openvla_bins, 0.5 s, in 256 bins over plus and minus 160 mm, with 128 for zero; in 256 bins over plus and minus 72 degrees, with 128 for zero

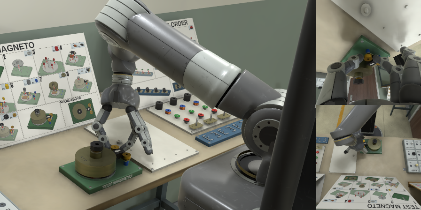R -122 115 1519, -10 99 -4, 99 10 -12, 26, tips 0 -26 176, 30 96 176, 0 23 178, -30 102 174. Camera 778, 11 -91 -40

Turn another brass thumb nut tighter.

130 112 121 128 128 128 49 128 128 128 128 146 116 128 129 128 128 142 117
